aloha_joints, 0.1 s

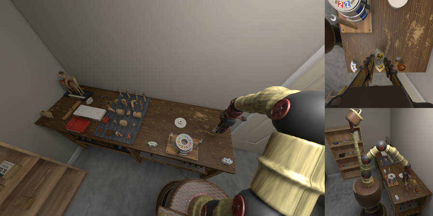R joints 9 9 32 99 0 39 -103, 539 -81 1010, 1 -1 -100, 100 8 1, 29. Torso joints 282. Base. Head 16 52. Camera 49 211 1766, 59 16 -79, 27 -96 0
[0.158, 0.149, 0.554, 1.736, -0.008, 0.689, -1.803, 0.22, 0.282, 0.000, 0.000, 0.000, 0.272, 0.909]

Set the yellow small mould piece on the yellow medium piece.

[0.076, 0.029, 0.526, 1.816, -0.002, 0.764, -1.579, 0.14, 0.282, 0.000, 0.000, 0.000, 0.272, 0.909]
